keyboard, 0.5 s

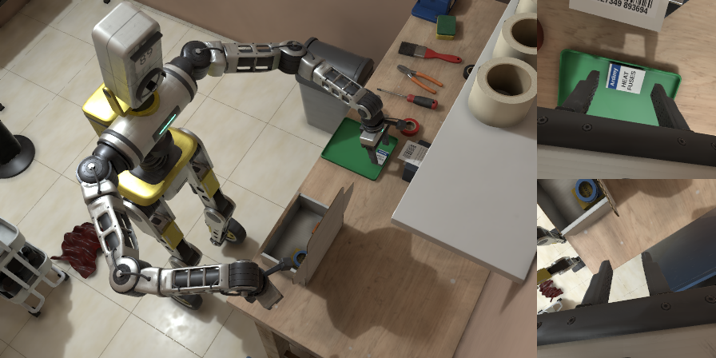R -110 1340 461, 20 97 16, 62 0 -78, 40. L 225 1512 972, 21 97 -13, -52 0 -85, 70. Base. Camera 1560, -7 86 50, 100 9 0

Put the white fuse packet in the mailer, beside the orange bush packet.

L> d1 f23 s1
